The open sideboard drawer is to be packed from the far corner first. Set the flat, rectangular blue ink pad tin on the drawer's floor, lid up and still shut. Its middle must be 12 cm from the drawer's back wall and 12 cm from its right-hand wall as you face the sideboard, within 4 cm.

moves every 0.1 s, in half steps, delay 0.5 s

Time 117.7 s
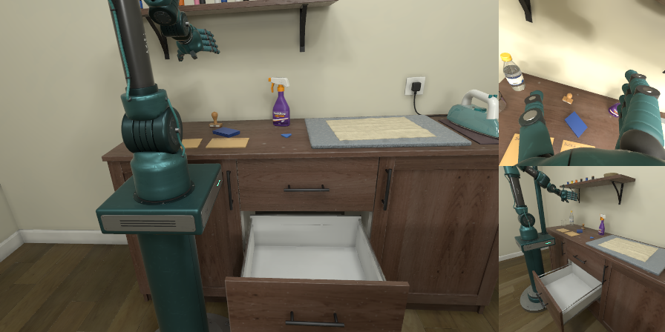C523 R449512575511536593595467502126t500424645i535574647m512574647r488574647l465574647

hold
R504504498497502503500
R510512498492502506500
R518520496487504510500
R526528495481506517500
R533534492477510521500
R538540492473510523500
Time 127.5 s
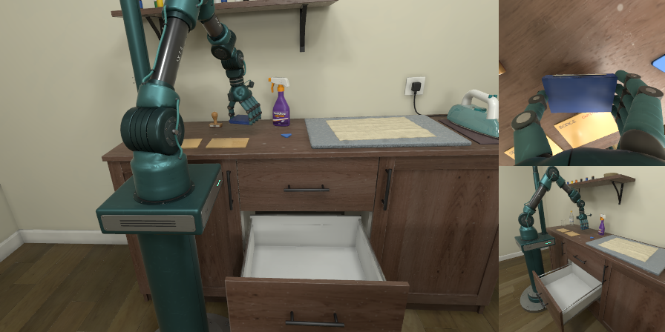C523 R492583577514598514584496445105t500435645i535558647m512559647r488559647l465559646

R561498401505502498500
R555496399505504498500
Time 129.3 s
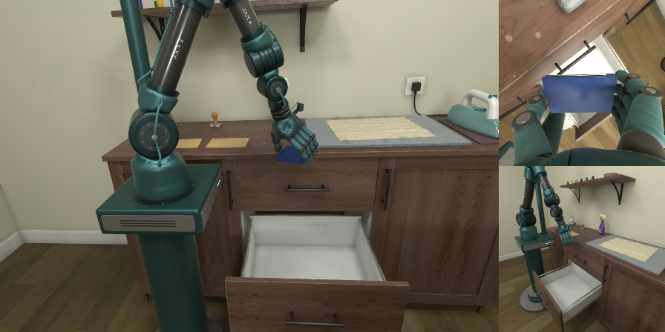C523 R535598488531593520572491432105t500435645i535558647m512558646r488559647l465559647

R524612494499512507500
R524612496501512506500
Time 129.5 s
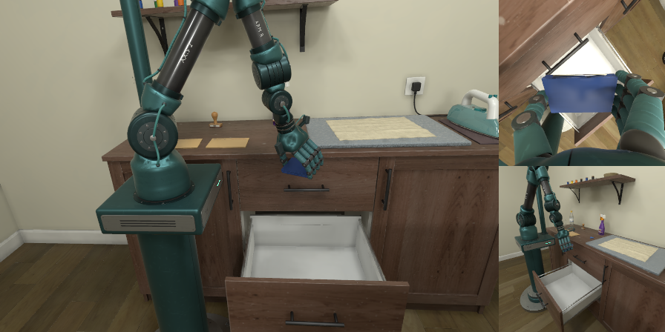C523 R539608485531593518568491428105t500435645i535559646m512559646r488559647l465559647

R525612498499512507500
R524612500500512509500
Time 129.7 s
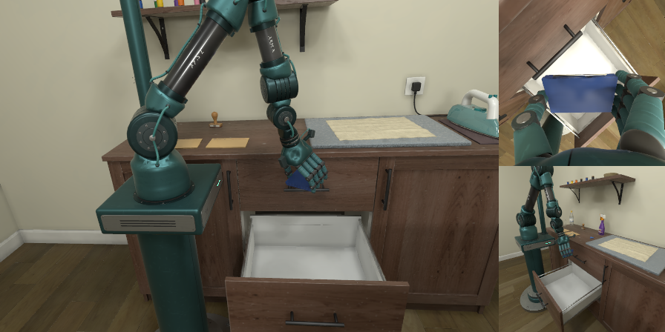C523 R542619483531594516566491425105t500435645i535559646m512559646r488559647l465559647

R523612503500510511500
R523608503500510511500
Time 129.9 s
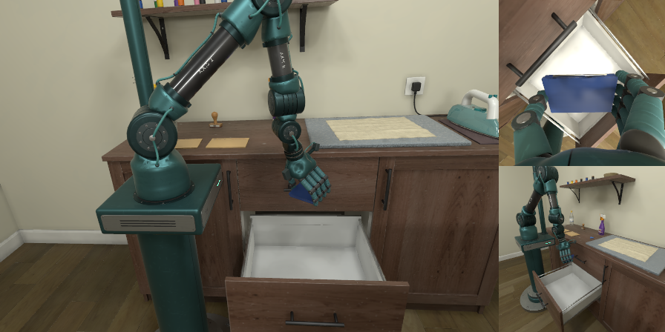C523 R544628482529595514563492423105t500435645i535559646m512559646r488559647l465559647

R522604505498510510500
R518594507498510510500
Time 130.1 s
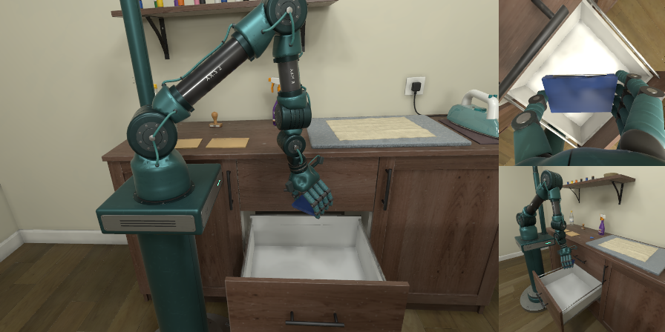C523 R546639482527595513560494420105t500435645i535559646m512559646r488559647l465559647

R517582508498508510500
R513564505499506507500
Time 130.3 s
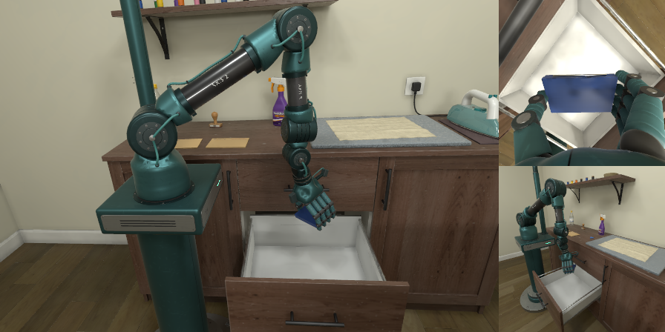C523 R549653482523596512557496418105t500435645i535559646m512559646r488559647l465559647

R510550507498504505500
R506528504499502503500
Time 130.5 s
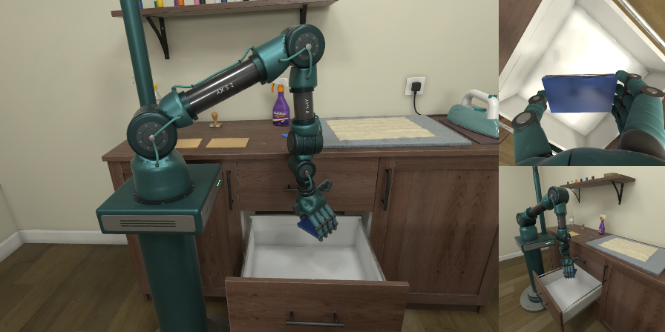C523 R551661482521597511555498416105t500435645i535559646m512559646r488559647l465559647

hold
R500500500
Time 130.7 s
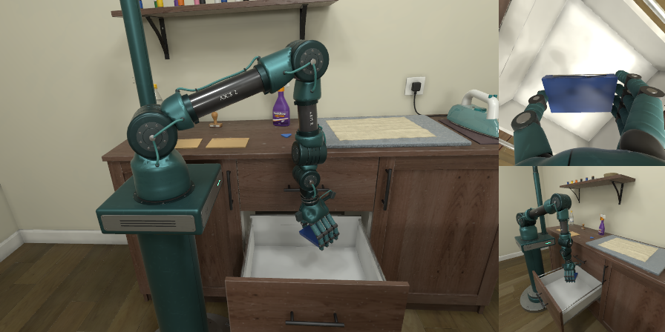C523 R552671483518598510552499414105t500435645i535559646m512559646r488559647l465559647

hold
hold
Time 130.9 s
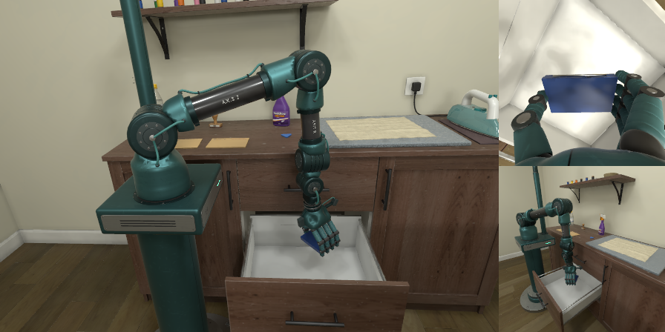C523 R554678483515599509550500413105t500435645i535559646m512559646r488559647l465559647

R509520505499502503500
R517542510498504505500
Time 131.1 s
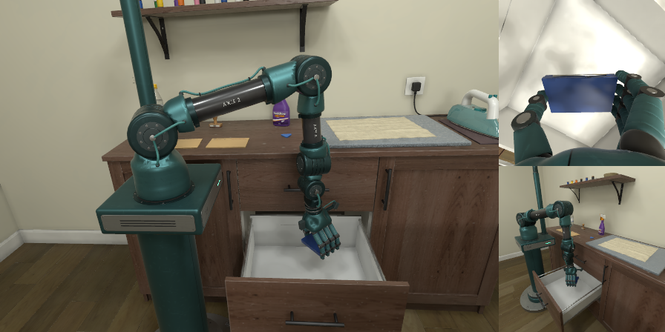C523 R554680484514599508550500413105t500435645i535559646m512559646r488559647l465559647

R527562516498506510500
R532570518495508513500
R536578521493508514500
R538580522492508512500
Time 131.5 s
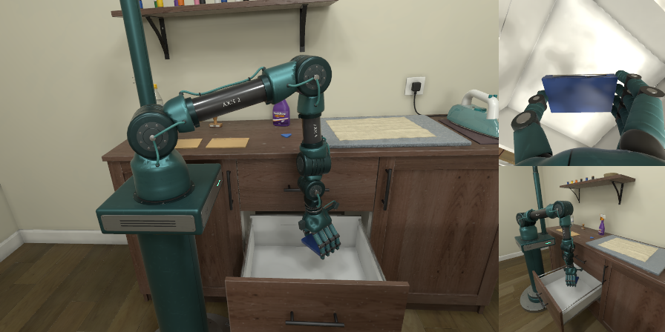C523 R554680484515599508550500413105t500435645i535559646m512559646r488559647l465559647

R533574520494508511500
R527564516495506509500
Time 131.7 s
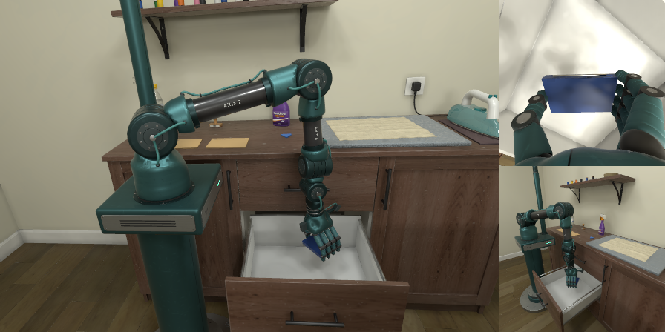C523 R556685485512599507548501412105t500435645i535559646m512559646r488559647l465559647

R520554511
R514546507
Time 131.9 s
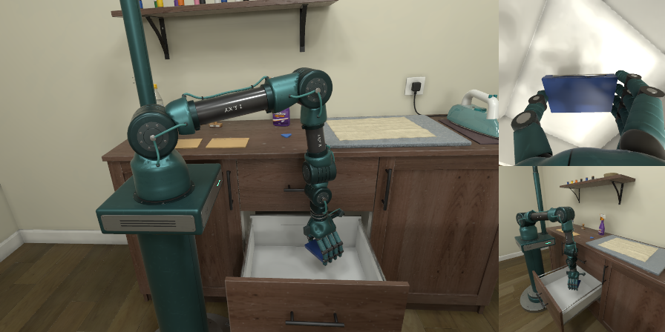C523 R559690486508599506546501411105t500435645i535559646m512559646r488559647l465559647

R509532505
R503522503
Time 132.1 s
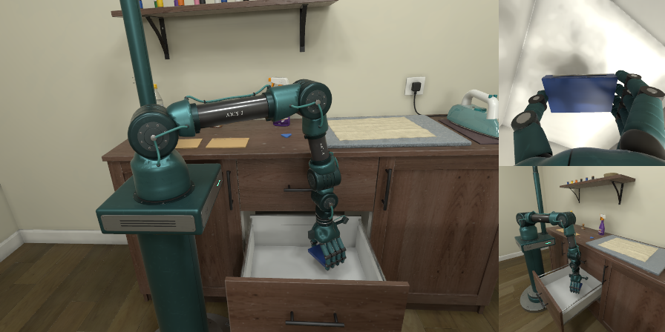C523 R563701489503600503543501410105t500435645i535559646m512559646r488559647l465559647

R503512501
hold
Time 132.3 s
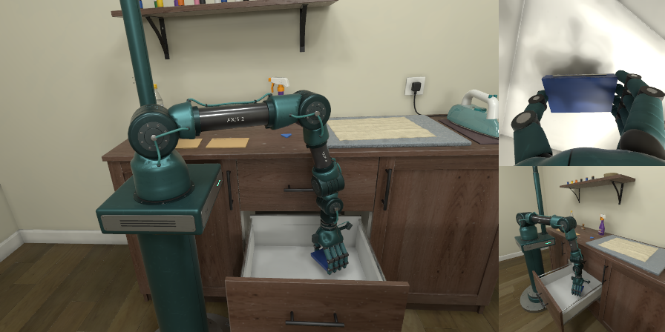C523 R565705490500600501541501409105t500435645i535559646m512559646r488559647l465559647

hold
Rt500511502m500495501r500496501l500496501
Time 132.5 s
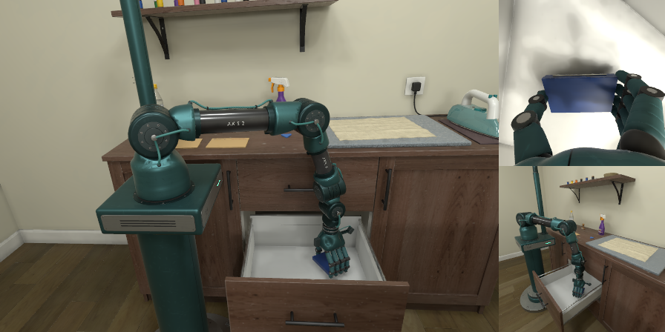C523 R567711491499600501541501409105t500435645i535559646m512559646r488559647l465559647

R500502500t500504501i500498500m500498500r500499500l500498500
R500502500503500501500t500499500i500501500m500501500r500501500l500501500
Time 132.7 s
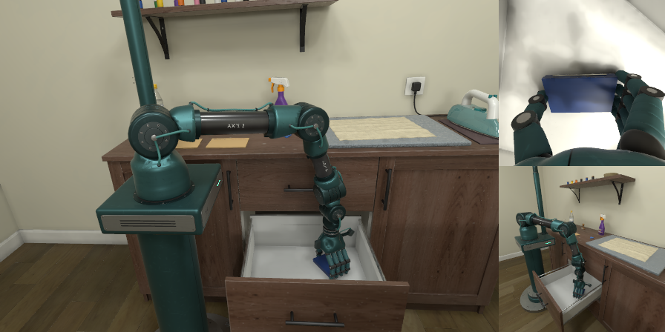C523 R567713491500600501541501409105t500435645i535559646m512559646r488559646l465559646

hold
Rt500499500i500501500m500501500r500501500l500501500
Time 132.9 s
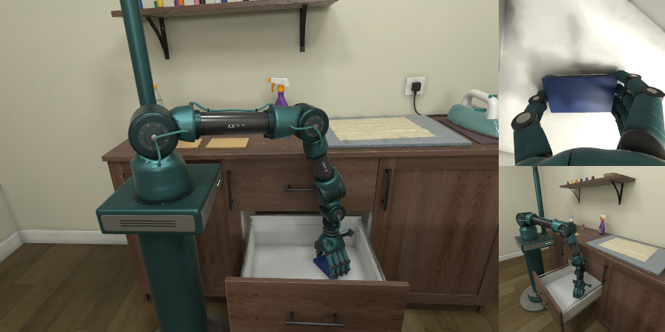C523 R567713491500600500541500409105t500435645i535559646m512559646r488559646l465559646

Ri500502500m500501500r500502500l500501500
Rt500498500i500504500m500503500r500504500l500504500
R499500498t500494500i500510500m500508500r500509500l500507500
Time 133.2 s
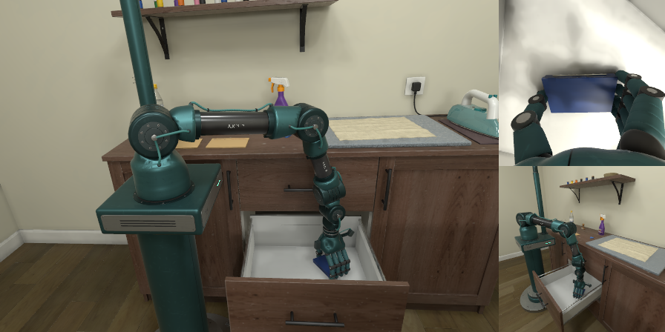C523 R567713492500600500541500409107t500434645i535559646m512559646r488559646l465559646

R499488498t500492500i500513500m500510501r500513500l500509501
R498472496t500494500i500508500m500508500r500511500l500509500
R494452492501500497500t500498500m500504500r500504500
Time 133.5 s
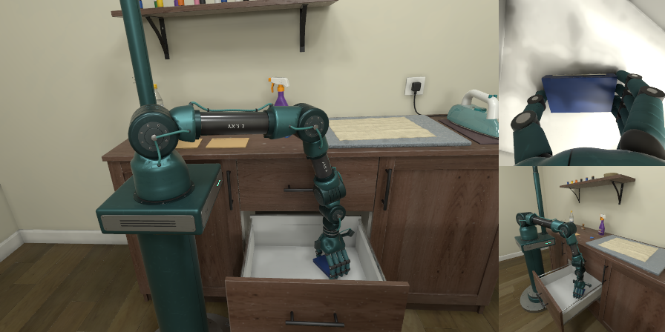C523 R567713492500600501541501409109t500432644i535560646m512560646r488560646l465560646

R487438486502500495500t500501500r500499500l500502500
R481420478503500488500i500499500
R474406472505500482500r500499500l500499500
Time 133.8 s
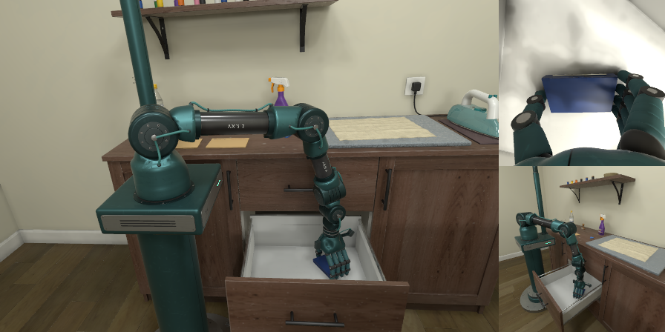C523 R567713491499600501541501409118t500429644i535567646m512565646r488566646l465565646

R469400466507500477500
R466398463508500474500
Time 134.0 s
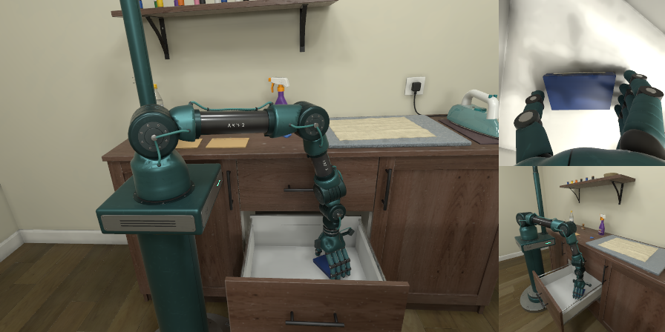C523 R567711491500600501541501409126t500426644i535572646m512570647r488573646l465570647

R466400463508500474500
R467404465506500475500
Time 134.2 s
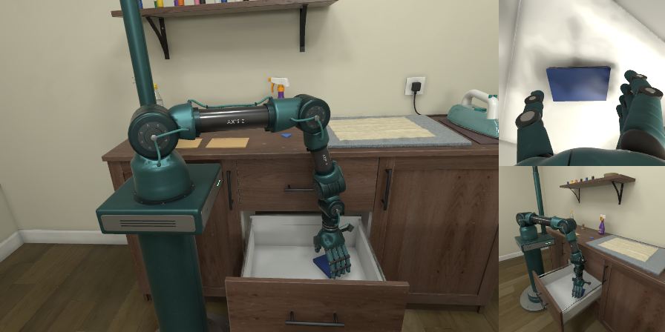C523 R566703489502600502541501409126t500427645i535572646m512571646r488572646l465572647

R471414469505500478500
R476424471505500482500
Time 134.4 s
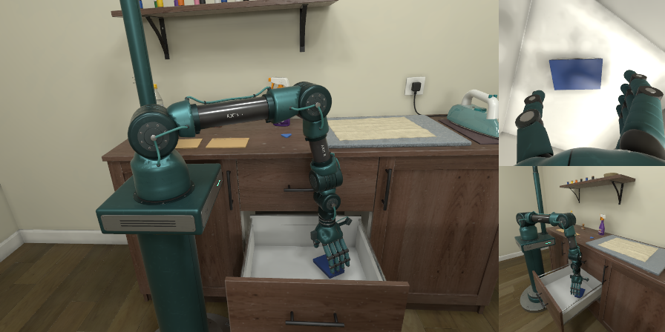C523 R563693486510599504541500409126t500427645i535571646m512571646r488572646l465571647

R481438478505500487500
R486452484503500492500
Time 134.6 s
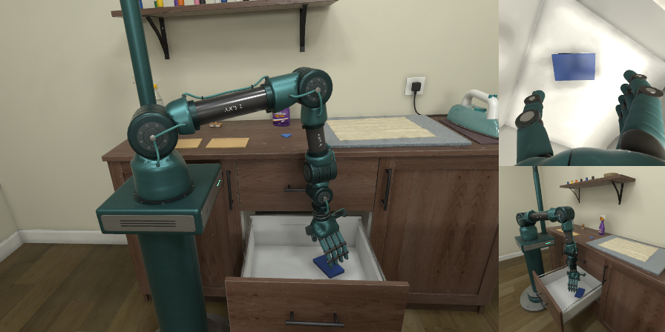C523 R560683483519598507541499409126t500427645i535571646m512571646r488572646l465571647

R492472493
hold
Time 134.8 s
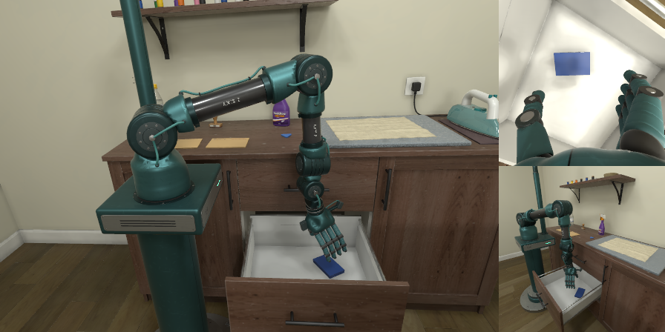C523 R558675480525596509541498409126t500427645i535571646m512571646r488572646l465571647

hold
hold
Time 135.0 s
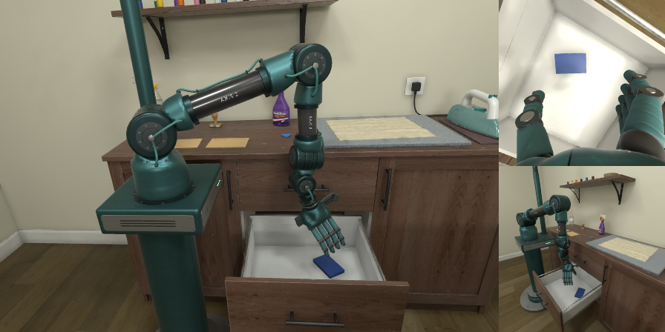C523 R555667477532594510541496409126t500427645i535571646m512571646r488572646l465571647

hold
hold
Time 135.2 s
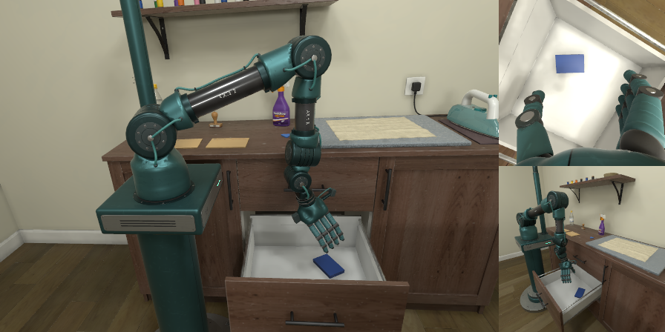C523 R553661475535593512540496409126t500427645i535571646m512571646r488572646l465571647

hold
hold
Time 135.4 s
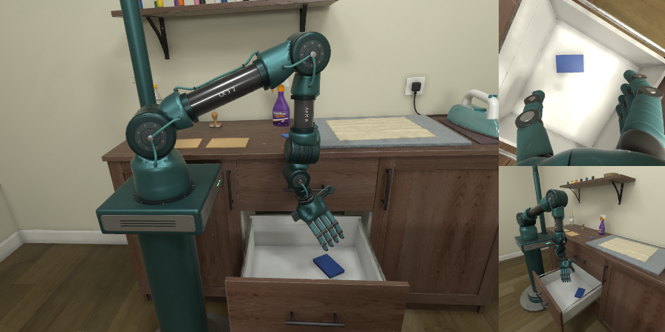C523 R553661475535593512541496409126t500427645i535571646m512571646r488572646l465571647

hold
hold
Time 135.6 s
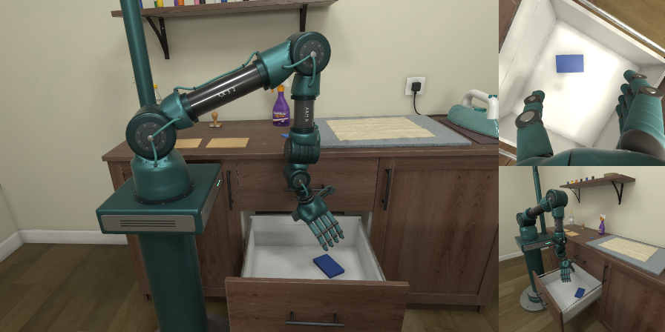C523 R553661475535593512541496409126t500427645i535571646m512571646r488572646l465571647

hold
hold
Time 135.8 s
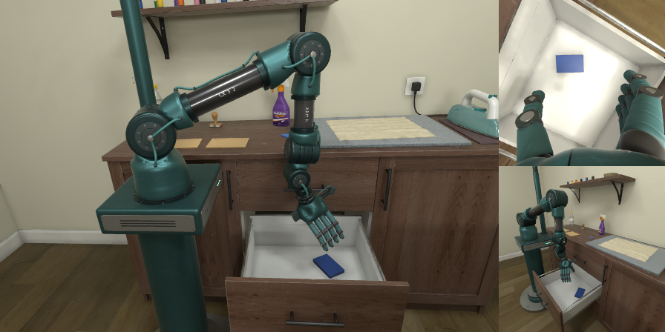C523 R553661475535593512540496409126t500427645i535571646m512571646r488572646l465571647

hold
hold
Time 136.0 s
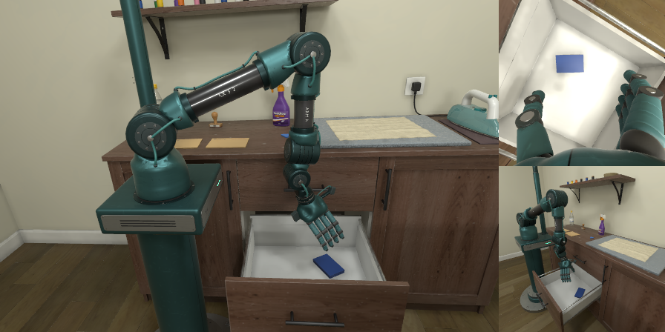C523 R553661475535593512540496409126t500427645i535571646m512571646r488572646l465571647

done
